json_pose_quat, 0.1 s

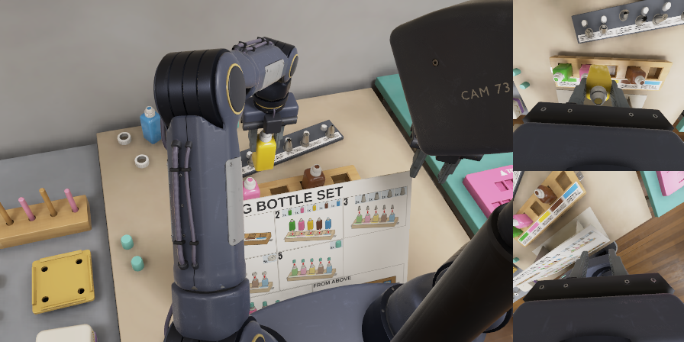R 271 -230 322, 0 0 -100, -49 -87 0, 38. L 509 -10 196, 0 1 -100, -4 -100 -1, 41. Base. Camera -133 235 951, 59 -21 -78, -28 -96 5
{"right": {"position": [0.271, -0.230, 0.322], "rotation": [0.001, -0.967, 0.254, 0.001], "gripper": 0.038}, "left": {"position": [0.509, -0.010, 0.196], "rotation": [0.003, -1.000, 0.020, -0.001], "gripper": 0.041}, "base": [0.000, 0.000, 0.000]}

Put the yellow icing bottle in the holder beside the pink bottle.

{"left": {"position": [0.491, -0.040, 0.180], "rotation": [0.003, -1.000, 0.002, -0.001], "gripper": 0.032}}
